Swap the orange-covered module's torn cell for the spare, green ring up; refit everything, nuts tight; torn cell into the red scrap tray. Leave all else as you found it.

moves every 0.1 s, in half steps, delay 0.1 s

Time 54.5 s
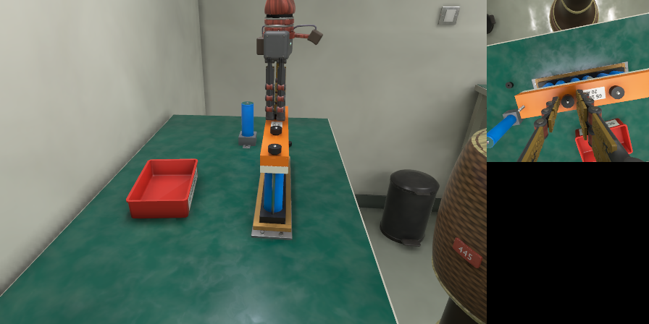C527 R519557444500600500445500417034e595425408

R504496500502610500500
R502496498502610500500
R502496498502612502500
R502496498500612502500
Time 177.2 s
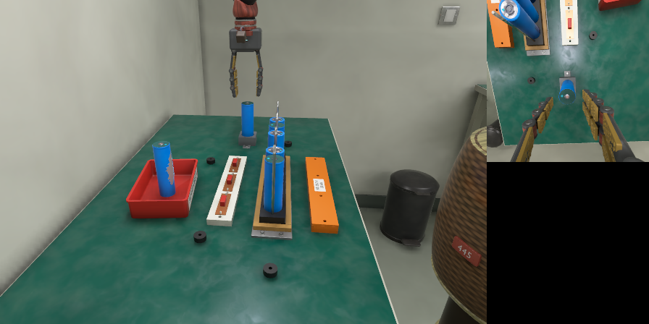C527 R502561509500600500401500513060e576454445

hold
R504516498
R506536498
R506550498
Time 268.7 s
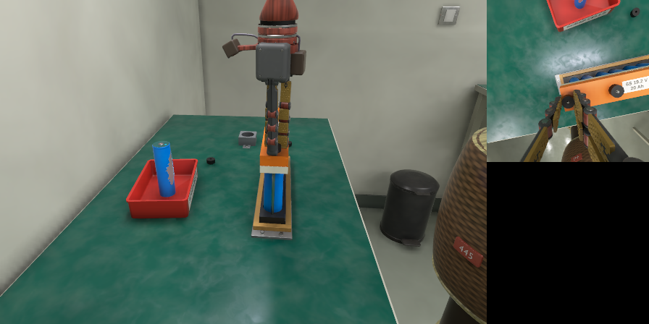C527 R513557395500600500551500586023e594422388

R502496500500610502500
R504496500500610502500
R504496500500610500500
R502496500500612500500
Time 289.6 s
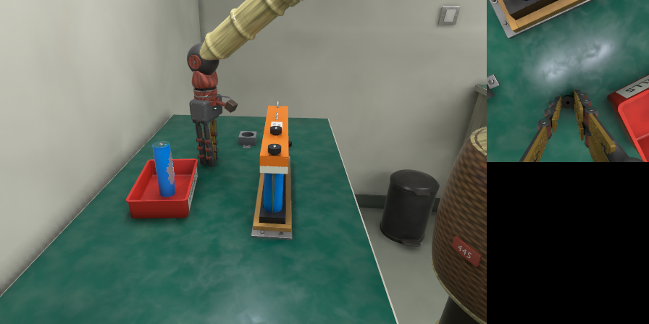C527 R474601471500600500455500411024e555479430

hold
hold
hold
R504494498
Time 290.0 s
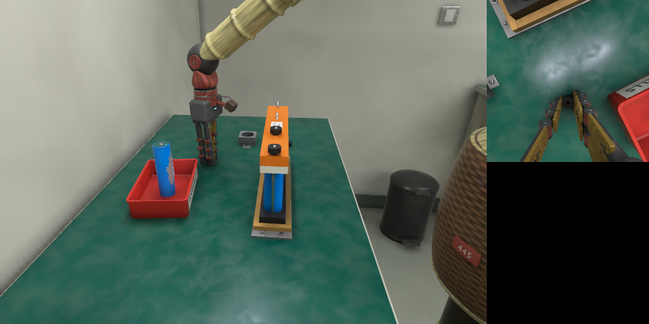C527 R474601471500600500455500411023e555479430

hold
hold
hold
hold
R502476498500496500500
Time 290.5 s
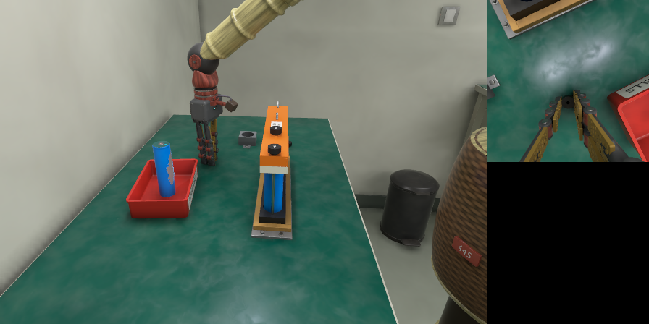C527 R474601471500600500455500411023e555478430

R502454498500488500500
R504432498500464500500
R508420494500436500500
R512404493500414500500
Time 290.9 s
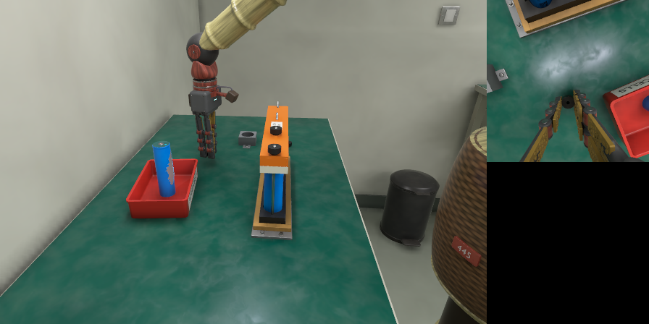C527 R474589471500600500480500402023e558470428

R517396489498402498500
R525394485498398498500
R535396480498398498500
R547400472500396498500
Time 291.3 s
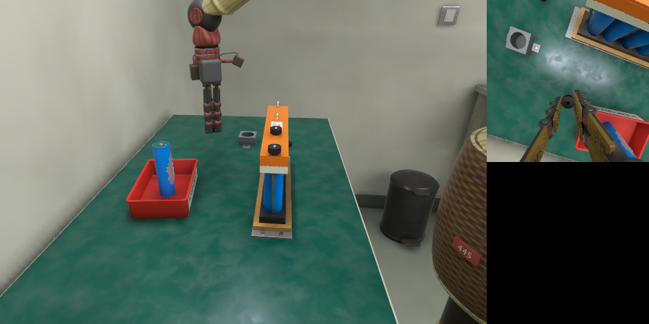C527 R478569469499600500544500410023e566454424

R558410465500396498500
R568422457498396498500
R578434453498396498500
R586450450498396498500
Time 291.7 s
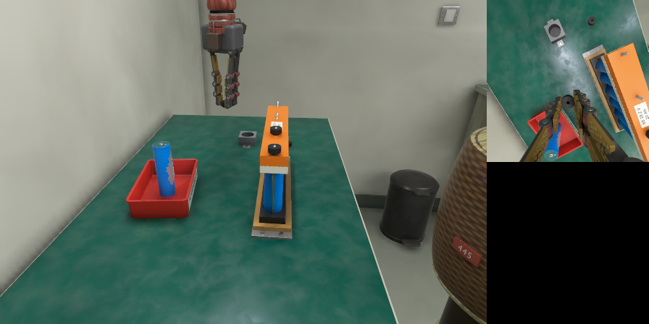C527 R491552461499600501595501468023e580436417

R589460446498396498500
R591474444498398496500
R586486448500404498500
R572506455498416498500
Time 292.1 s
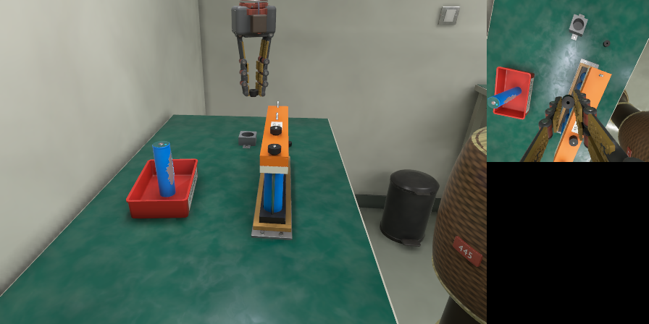C527 R512545448499600501586501551023e595424408

R554518466498430498500
R531530481498452498500
R512530493500474498500
R504518498
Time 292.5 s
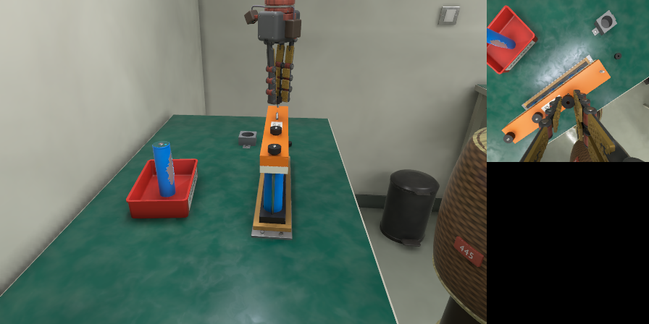C527 R519551444500600500561500579023e597423407

R502502498500498500500
hold
hold
R504498498
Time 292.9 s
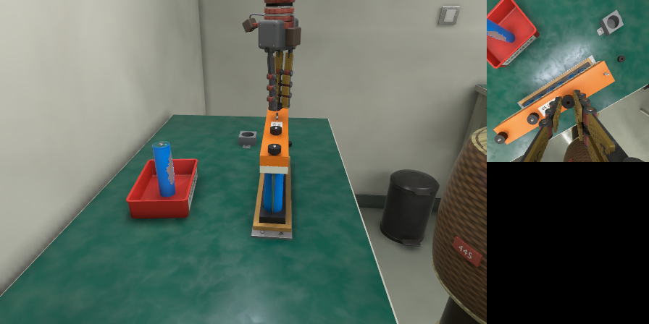C527 R519551444500600500561500580023e597423407

R502504498
R502506500
R502506500
R504504498
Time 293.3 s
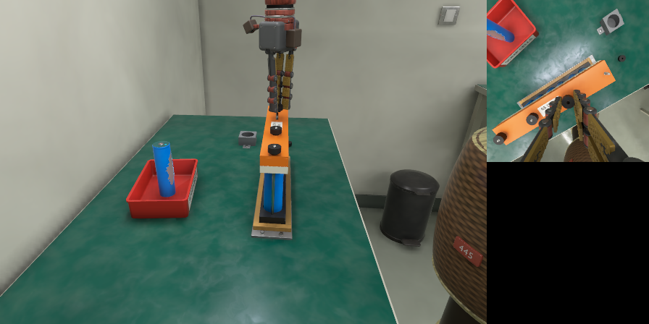C527 R519553444500600500561500579023e596423407

R504504496
hold
R502498498
hold
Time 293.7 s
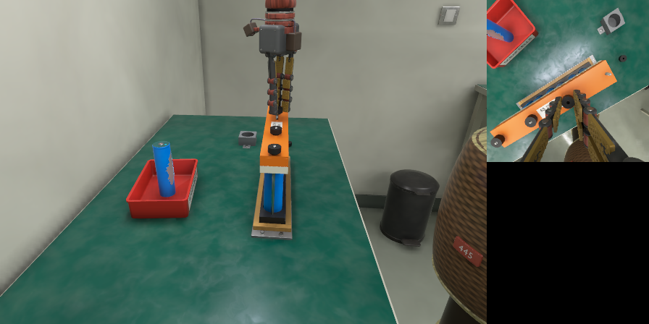C527 R519554444500600500561500579023e596424407

hold
R504502498
R504506498
R502508498
R502508498500508500500
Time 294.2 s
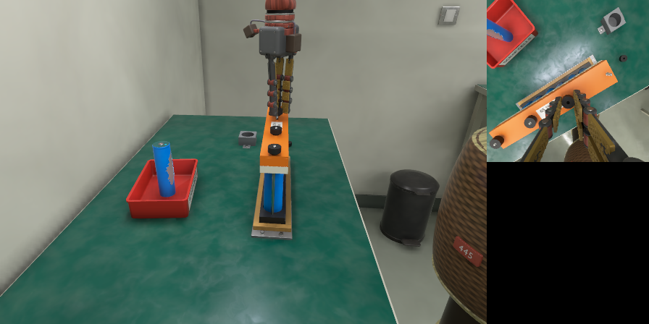C527 R519556444500600500561500579023e595424408

R502504498500546500500
R504498498500588500500
R504496498502608500500
R504496498502610500500
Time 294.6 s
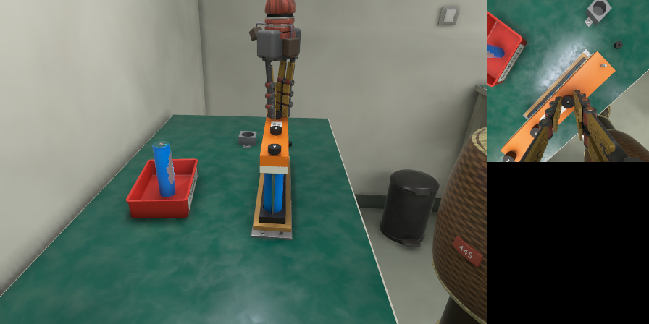C527 R519557444500600500589500545023e595425408

R504496498502610500500
R504496498500610500500
R504496498500612500500
R504496496500612500500
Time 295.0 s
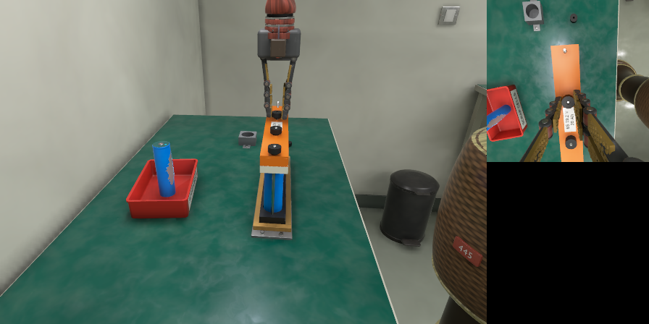C527 R519557444500600500594500465023e595425408

R504496496500610500500
R504496496502610500500
R504496496502612500500
R502496496500612500500
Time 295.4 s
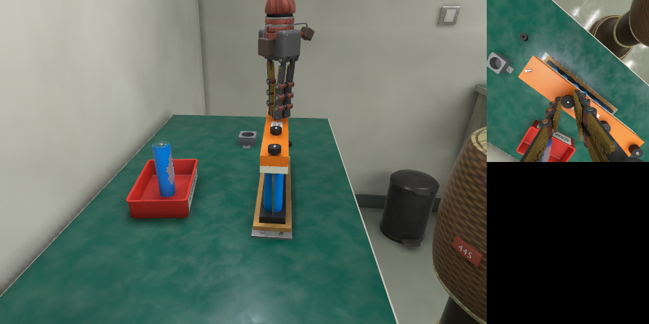C527 R519557444500600500527500404023e595425408

R502496496500612500500
R502496496502610500500
R502496496502610500500
R502496496502612500500
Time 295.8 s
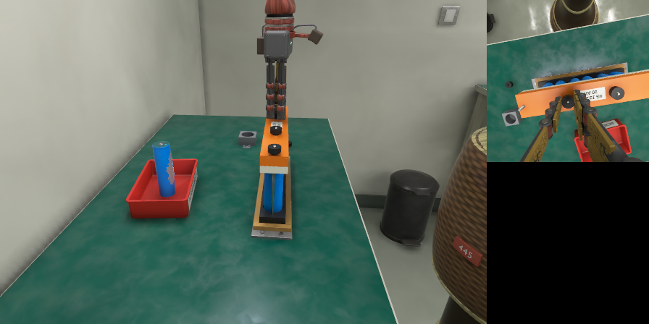C527 R519557444500600500456500410023e595425408

R502496496502612500500
R502496496502610500500
R502496496502610500500
R502496496500612500500
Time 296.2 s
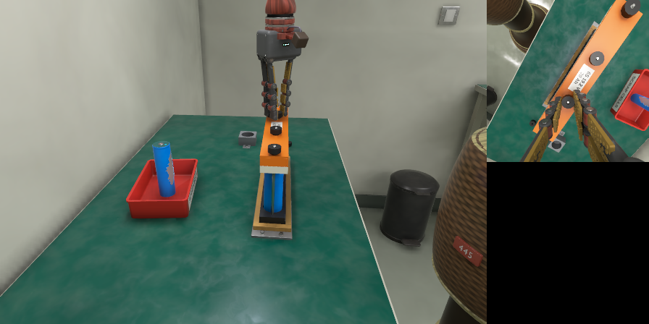C527 R519557444500600500404500473023e595425408

R502496496500612500500
R502496496502610500500
R502496498502610500500
R502496498500612502500
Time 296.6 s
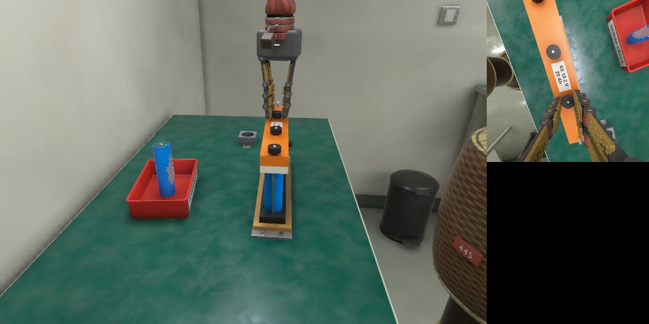C527 R519557444500600500415500553023e595425408

R502496498500612502500
R502496498502612500500
R502496498502610500500
R502496498502602500511
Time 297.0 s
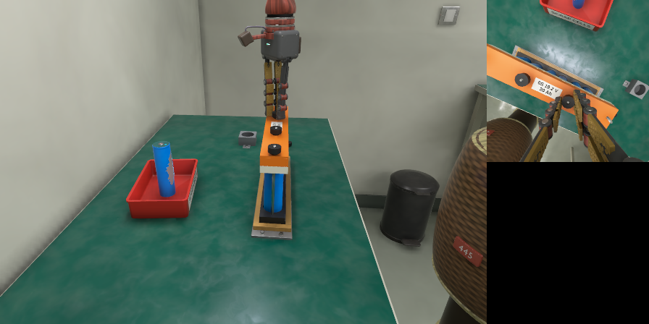C527 R519557444500600500494500600023e595425408

R502494498502564500500
R502494498502524500500
hold
hold
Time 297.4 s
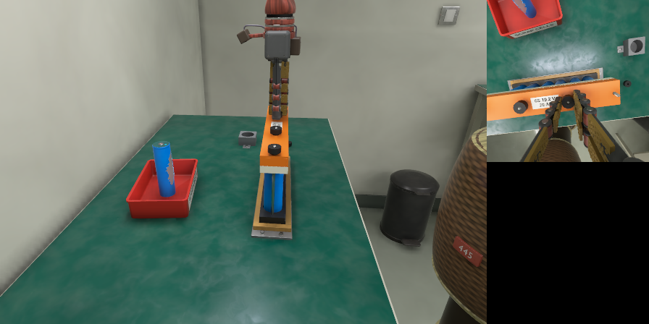C527 R519557444500600500523500597025e595425408

hold
hold
hold
hold
hold
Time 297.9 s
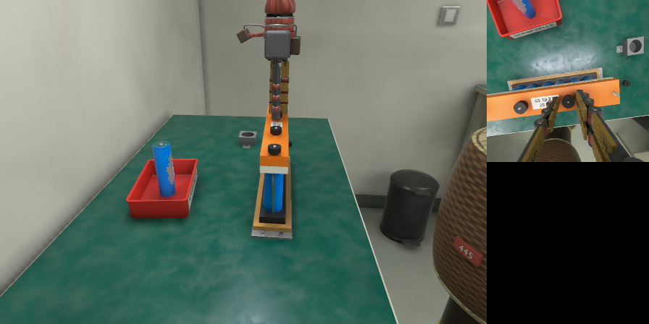C527 R519557444500600500522500597034e595425408

R504498498500454500500
R504498498500408500500
R502496498498390500500
R502496498498388500500
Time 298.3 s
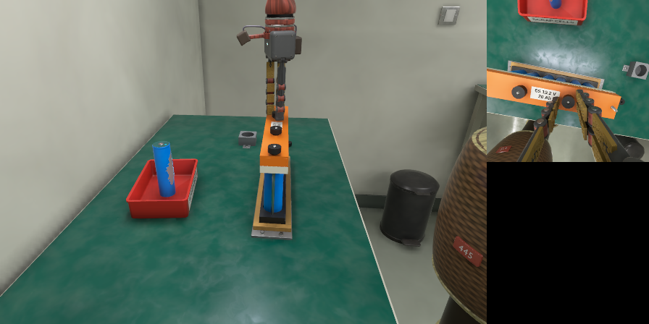C527 R519557444500600500459500591034e595425408

R502496500500388500500
R504496500500390500500
R504496498498390500500
R502496498498388500500
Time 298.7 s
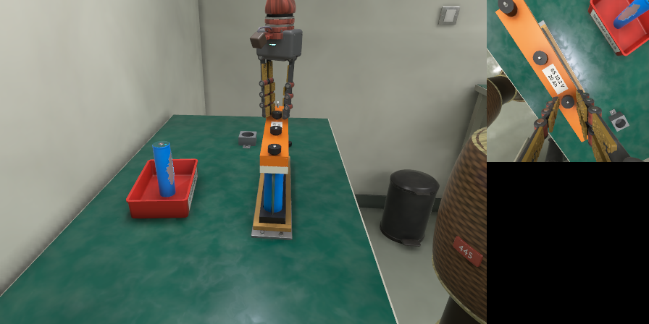C527 R519557444500600500405500530034e595425408

R502496498500388500500
R502496498500390500500
R504496498500390500500
R502496500500390500500
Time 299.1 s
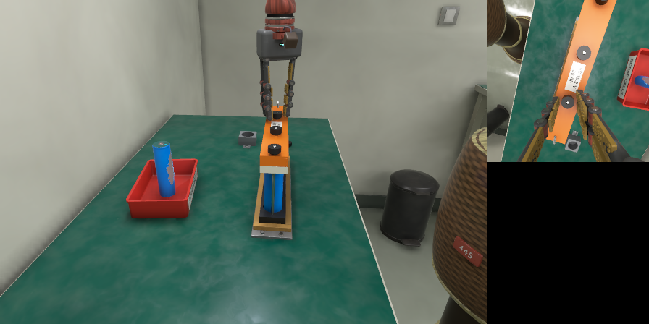C527 R519557444500600500414500450034e596425408

R502496500500388500500
R502496498498388500500
R504496498498390500500
R502496498500390500500
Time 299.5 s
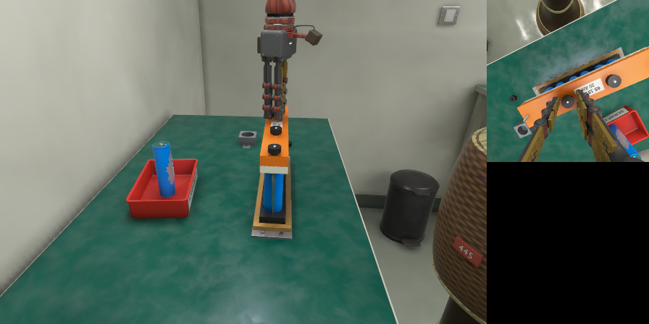C527 R519557444500600500470500405034e596425408

R502498498500390500500
R502498498500388500500
R504496498500388500500
R504496498500390500500
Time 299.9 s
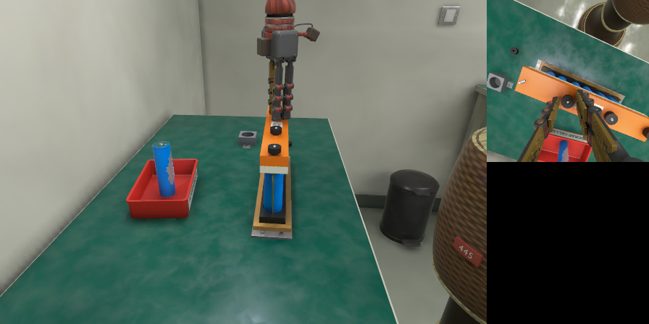C527 R519557444500600500559500419034e595425408

R502496498500390500500
R502496498500388500500
R502496498500388500500
R502496498500390500500
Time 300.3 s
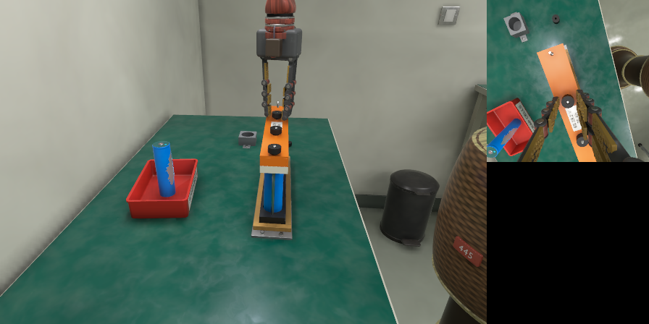C527 R519557444500600500600500490034e595425408

R502496500500390500500
R504496500498390500480
R504496498498390500500
R502496498500396500500
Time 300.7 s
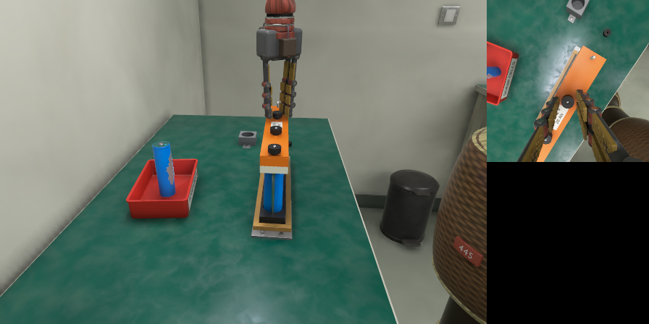C527 R519557444500600500581500559034e595425408

R502496498500434500500
hold
hold
Re488490503
